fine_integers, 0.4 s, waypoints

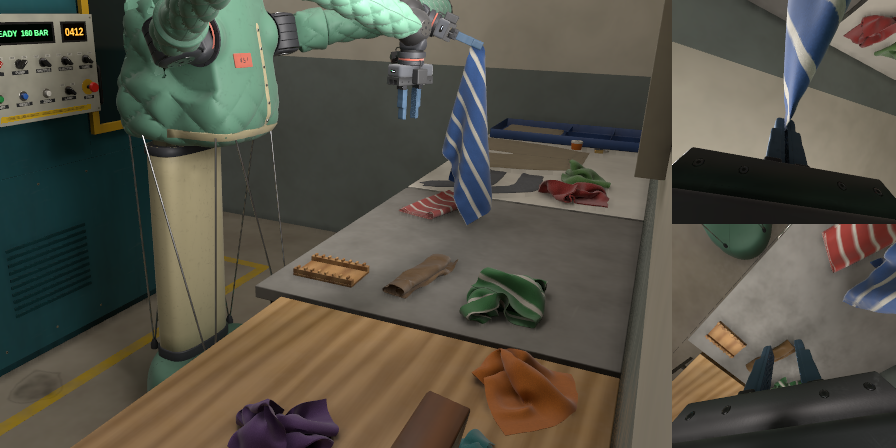R 696 -64 1143, 0 0 -100, 41 91 0, 30. L 782 178 1305, 87 31 -37, -34 94 0, 2. Base. Camera 1350 -1549 1393, -47 82 -32, 86 51 2
69626,-6419,114268,6543,30708,-58,2982,78198,17780,130477,-3381,19294,2252,187,0,0,0

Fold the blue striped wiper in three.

69620,-6423,114276,6543,30706,-55,2982,78540,18688,130740,-3461,18668,2597,0,-4,-10,1
